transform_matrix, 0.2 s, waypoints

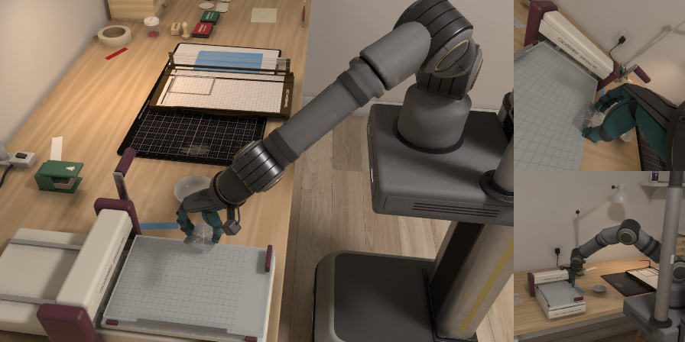R 493 315 116, 0 2 -100, 96 -29 -1, 40, tips 12 12 105, 18 64 105, 4 66 105. Camera 326 838 770, 9 -73 -68, -99 -13 0
matrix: 0.293 0.956 -0.001 0.493 0.956 -0.293 0.023 0.315 0.022 -0.007 -1.000 0.116; gripper: 0.040; thumb: 0.012 0.012 0.105; index: 0.018 0.064 0.105; middle: 0.004 0.066 0.105

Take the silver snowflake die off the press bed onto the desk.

matrix: 0.584 0.812 0.007 0.464 0.812 -0.584 0.018 0.235 0.018 -0.005 -1.000 0.099; gripper: 0.026; thumb: 0.013 0.015 0.105; index: 0.017 0.063 0.105; middle: 0.004 0.065 0.105
